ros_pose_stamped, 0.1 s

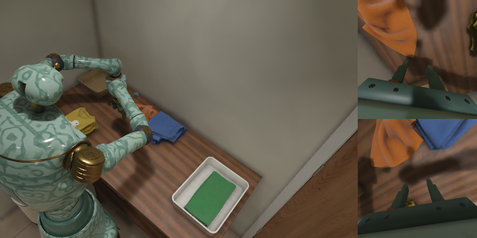R 480 37 141, 8 1 -100, -35 -93 -4, 48. L 589 184 131, 7 1 -100, -76 65 -5, 48. Base. Camera -173 -726 1249, 57 34 -75, 61 -78 10
right_pose: {position: {x: 0.4797, y: 0.0370, z: 0.1409}, orientation: {x: -0.983, y: 0.181, z: -0.037, w: 0.013}}
right_gripper: {position: 0.0477}
left_pose: {position: {x: 0.5889, y: 0.1844, z: 0.1312}, orientation: {x: -0.420, y: 0.907, z: -0.010, w: 0.036}}
left_gripper: {position: 0.0478}
base: {forward: 0.0000, left: 0.0000, turn_left: 0.000}

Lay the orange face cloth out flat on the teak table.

right_pose: {position: {x: 0.4896, y: 0.0326, z: 0.1387}, orientation: {x: -0.974, y: 0.224, z: -0.039, w: 0.013}}
left_pose: {position: {x: 0.5910, y: 0.1820, z: 0.1274}, orientation: {x: -0.423, y: 0.905, z: -0.013, w: 0.033}}
left_gripper: {position: 0.0483}
